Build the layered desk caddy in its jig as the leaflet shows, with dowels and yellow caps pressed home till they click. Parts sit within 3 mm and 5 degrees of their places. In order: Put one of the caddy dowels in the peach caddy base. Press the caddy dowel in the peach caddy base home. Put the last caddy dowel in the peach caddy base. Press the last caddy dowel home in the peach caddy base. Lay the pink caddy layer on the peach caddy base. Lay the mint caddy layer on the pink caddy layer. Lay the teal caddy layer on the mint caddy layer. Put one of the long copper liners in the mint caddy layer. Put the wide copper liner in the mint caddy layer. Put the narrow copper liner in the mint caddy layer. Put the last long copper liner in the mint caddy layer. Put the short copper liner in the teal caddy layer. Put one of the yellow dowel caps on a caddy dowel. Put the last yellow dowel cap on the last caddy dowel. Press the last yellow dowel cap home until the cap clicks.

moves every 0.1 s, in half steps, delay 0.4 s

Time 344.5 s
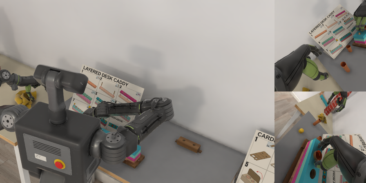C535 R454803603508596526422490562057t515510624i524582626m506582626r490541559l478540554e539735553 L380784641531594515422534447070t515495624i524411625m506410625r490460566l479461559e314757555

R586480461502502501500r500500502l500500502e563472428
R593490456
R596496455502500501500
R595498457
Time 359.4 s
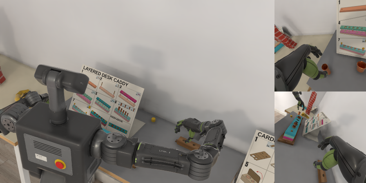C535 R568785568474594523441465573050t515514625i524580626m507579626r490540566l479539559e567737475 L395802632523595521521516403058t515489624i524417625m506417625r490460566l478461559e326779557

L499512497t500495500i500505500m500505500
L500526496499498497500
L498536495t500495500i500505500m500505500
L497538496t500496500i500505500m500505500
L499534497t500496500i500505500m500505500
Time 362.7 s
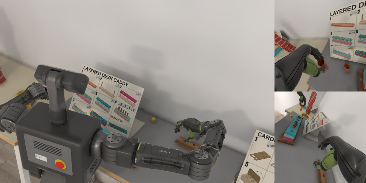C535 R568785569474594523441465573050t515514625i524580626m507579626r490540566l479539559e567737475 L412784623525596515509513401022t515473624i524436625m506436625r490459557l478459551e338781575

L587498446496522500500
L585498442496522500500
L586498445497520498500
L584500451498516499500
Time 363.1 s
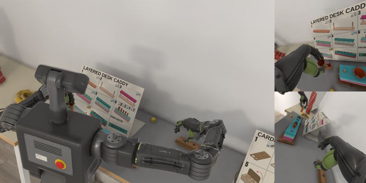C535 R568785569474594523441465573050t515514625i524580626m507579626r490540566l479539559e567737475 L434784614527596509492511401022t515473624i524436625m506436625r490458556l478458551e357786584

L576502458498516499500e577500510
L565504465498516499500e558500507
L552508472498516499500e541502500
L539512478498514499500
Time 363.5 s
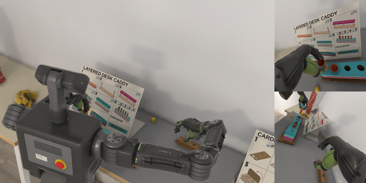C535 R568785569474594523441465573050t515514625i524580626m507579626r490540566l479539559e567737475 L453784602528596502477509403022t515473624i524436625m506436625r490458556l478458551e377789589

L521516487498510499500
L507518492
L499510497
hold
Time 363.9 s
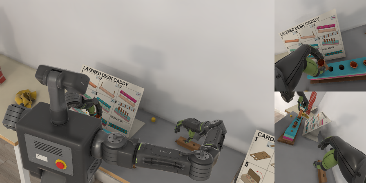C535 R568785569474594523441465573050t515514625i524580626m507579626r490540566l479539559e567737475 L466786596528596498466508406022t515473624i524436625m506436625r490458556l478458551e386790589

hold
L496502503499500502500
L494504506500500504500
L494506506500500504500t502488498m499506498r500499499
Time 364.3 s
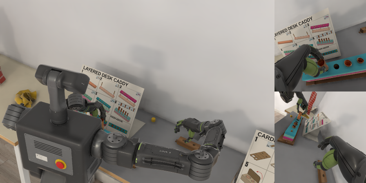C535 R568785569474594523441465573050t515514625i524580626m507579626r490540566l479539559e567737475 L467789595528596497464507407022t515473624i524436625m506436625r490458556l478458551e386791588

L495508502
L496508500
L496508500
L498508499
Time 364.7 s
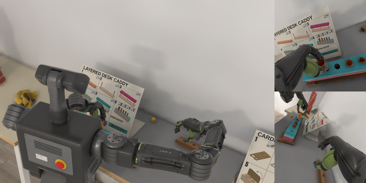C535 R568785569474594523441465573050t515514625i524580626m507579626r490540566l479539559e567737475 L467790596525597497464506407022t515473624i524436625m506436625r490458556l478458551e385791588

L498508499
L498508499
L498506499
L497504498
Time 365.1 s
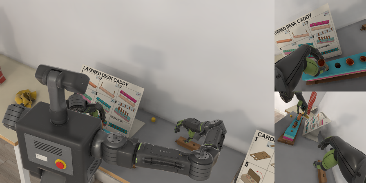C535 R568785569474594523441465573050t515514625i524580626m507579626r490540566l479539559e567737475 L466793596525597496464506407022t516473625i524436625m506437625r490457556l478458551e384792587

hold
hold
L498496499502500501500
Lt500488497
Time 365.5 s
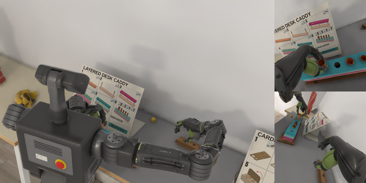C535 R568785569474594523441465573050t515514625i524580626m507579626r490540566l479539559e567737475 L466794596525597496464506407022t516473625i524436625m506437625r490457556l478458551e383793586

L498498499500500500500
hold
L496506500
L496514500
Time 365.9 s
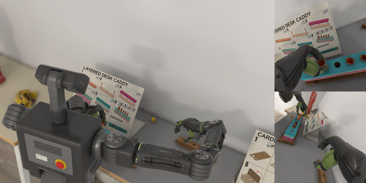C535 R568785569474594523441465573050t515514625i524580626m507579626r490540566l479539559e567737475 L466794596525597497464506407022t516473625i524436625m506437625r490457556l478458551e383792586

L498522499
L498528499
L497530498
L496526500
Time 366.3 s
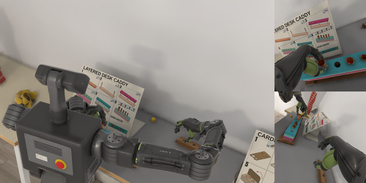C535 R568785569474594523441465573050t515514625i524580626m507579626r490540566l479539559e567737475 L466796596525597497464506407022t516473625i524436625m506437625r490457556l478458551e382793586

L498522499
L498516499
hold
hold
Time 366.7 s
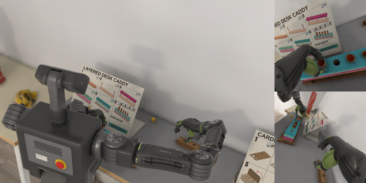C535 R568785569474594523441465573050t515514625i524580626m507579626r490540566l479539559e567737475 L466803596525597497464506407022t516473625i524436625m506437625r490457556l478458551e379795583

Lt499491498i500504500m500504499
Lt500497500i500501500m500501500
Lt500501500i500499500m500499500
Lt500503500i500497500m500497500
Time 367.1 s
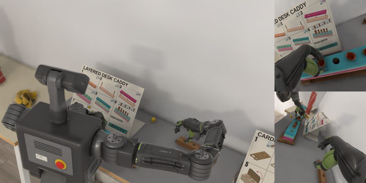C535 R568785568474594523441465573050t515514625i524580626m507579626r490540566l479539559e567737475 L466804596525597497464506407022t516473625i524436625m506437625r490457556l478458551e378796582

L498498499t500505500i500495500m500495500
L498494499t500517499i500484499m500483499r500501504l500502504
L497482498t499520499i500484500m500483500r500501503l500501503
L495470502t499512499r500502506l501502506e511486517
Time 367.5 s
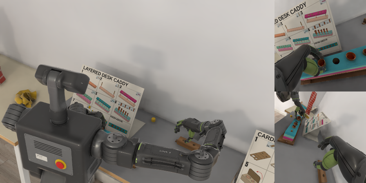C535 R568785569474594523441465573050t515514625i524580626m507579626r490540566l479539559e567737475 L466804596525597497464506407025t516474625i524434626m506435626r490457556l478458551e378796582

L486466508506508506500t499503500m501496500r500501504l501500503
L473468519512516511500t500498500l500500503
L455474537517524514500r500500502l500500502
L437482552521528516500r500500502
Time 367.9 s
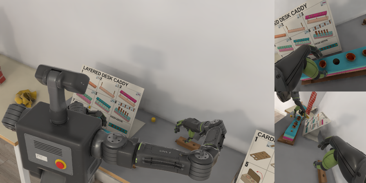C535 R568785569474594523441465573050t515514625i524580626m507579626r490540566l479539559e567737475 L466801596525597497464506407060t515492624i524418626m506417625r490459560l478460554e379795584

L426490559522528519500r500500502
L423494565520526518500r500500502l501500501
L423498565521526516500r500500502
L424504563523528517500
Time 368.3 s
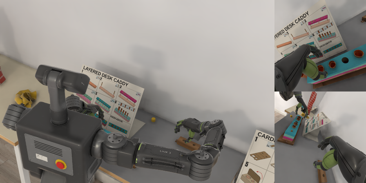C535 R568785569474594523441465573050t515514625i524580626m507579626r490540566l479539559e567737475 L457796604515599505448512415059t515490624i524417626m507417625r490459564l478460558e369787589

L430512557523530520500l500501501e416446478
L439522548522530519500
L455532537517522514500
L470538522510512508500
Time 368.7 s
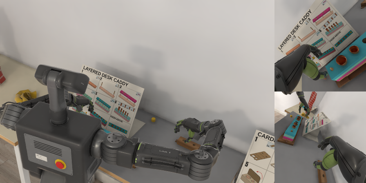C535 R568785569474594523441465573050t515514625i524580626m507579626r490540566l479539559e567737475 L438797621502598521428516433059t515490624i524417626m507417625r490459566l479460559e348776587

L483534511505506503500
L492528502
L498514499
hold
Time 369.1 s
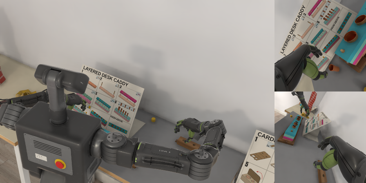C535 R567785569474594523441465573050t515514625i524580626m507579626r490540566l479539559e567737475 L430803628497595531418516445059t515490624i524417626m507417625r490460566l479461560e337770582

L498498499
hold
L497500498t500494500i500505500m500505500
L497510496
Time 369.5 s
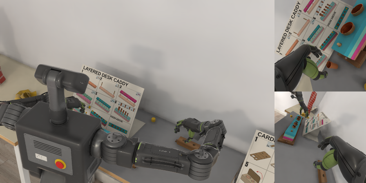C535 R568785569474594523441465573050t515514625i524580626m507579626r490540566l479539559e567737475 L429807628497595532417516446059t515490624i524417626m507417625r490460566l479461560e337771581

L497522494t500495500i500505500m500505500
L495532493t500496500i500505500m500505500
L496538495t500496500i500506500m500505500
L497534496t500496500i500506500m500505500
L499524497t500497500i500506500m500505500
L498512499t500496500i500506500m500505500
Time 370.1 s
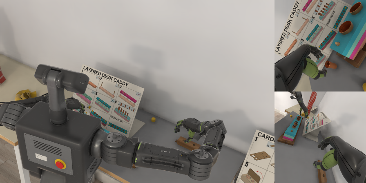C535 R568785569474594523441465573050t515514625i524580626m507579626r490540566l479539559e567737475 L429810628497595532417516446048t515485624i524422626m507422625r490460566l479461560e336772579

L497502498500498500500i500506500m500505500
L497498498t500496500i500506500m500505500
L498498499t500496500i500506500m500505500
Lt500496500i500506500m500505500
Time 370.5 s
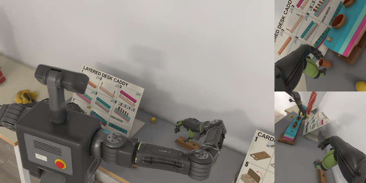C535 R568785569474594523441465573050t515514625i524580626m507579626r490540566l479539559e567737475 L429817627497595532417516446035t515480624i524431626m507429625r490460566l479461560e336775578

Lt500496500i500506500m500505500
Lt499500500i499502499m500501499
Lt500495499i499503499m500502499r500500499l500500499
Lt501490498i499504498m500503498r500500497l501500498
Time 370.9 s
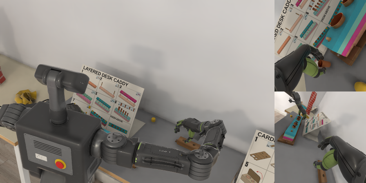C535 R568785569474594523441465573050t515514625i524580626m507579626r490540566l479539559e567737475 L429817627497595532418516446024t515476624i524438626m507435626r490460566l479461560e337775578

Lt501487497i499506498m500505498l501500497
Lr500500497
Li499506498m499506498r500500497l501500497
L498496499r500500497
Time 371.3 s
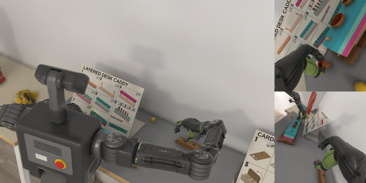C535 R568785569474594523441465573050t515514625i524580626m507579626r490540566l479539559e567737475 L429817627497595532418516446023t515476624i524439626m507436625r490460565l478461559e337775578

L498486499r500500497l500500498
L498474499r500500497l500500498
L497462496
L498452495r500499498l500499498
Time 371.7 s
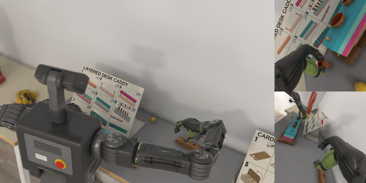C535 R568785569474594523441465573050t515514625i524580626m507579626r490540566l479539559e567737475 L429817627497595532418516446021t515474624i524440625m506437625r490460562l479461556e337775578

L504438493
L510428490
L523424479500504500500r500499499l500499499
L539424467500508500500
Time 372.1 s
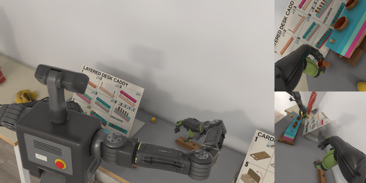C535 R568785569474594523441465573050t515514625i524580626m507579626r490540566l479539559e567737475 L429811627497595532418516446021t515474624i524440625m506437625r490460559l479461553e336772579

L553438454499514502500e555500544
L565458445497520505500r499499499l500499499e565502548
L572478440497522505500
L573490438498522503500
